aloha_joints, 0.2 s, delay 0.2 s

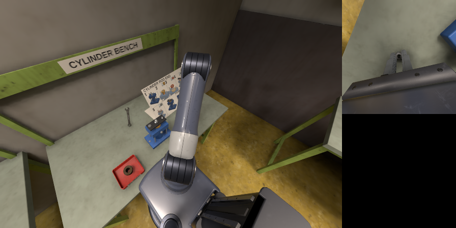R joints 55 52 110 1 18 -21, 260 -283 12, 0 0 -100, 57 82 0, 16. Torso joints 541. Base. Camera -4 101 780, 46 -42 -78, -68 -73 0
[0.958, 0.908, 1.914, 0.010, 0.319, -0.359, 0.14, 0.541, 0.000, 0.000, 0.000]

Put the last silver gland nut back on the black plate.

[0.938, 0.804, 1.941, 0.008, 0.396, -0.534, 0.00, 0.541, 0.000, 0.000, 0.000]
